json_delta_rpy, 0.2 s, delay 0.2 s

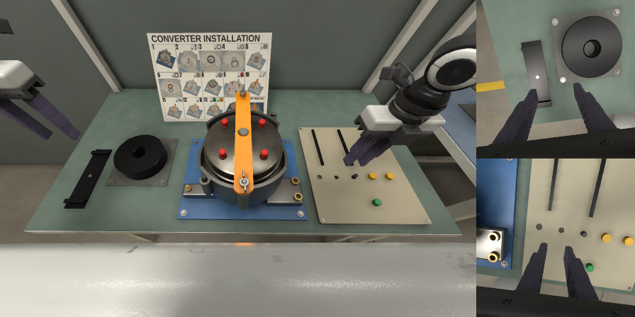R 387 -313 125, -1 1 -100, 0 -100 -1, 28. L 425 437 192, 0 0 -100, -1 -100 0, 60. Base. Head 0 57. Camera 140 0 520, 54 0 -84, 0 -100 0

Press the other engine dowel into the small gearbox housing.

{"right": {"position": {"x": 4.0, "y": -22.1, "z": -30.8}}}
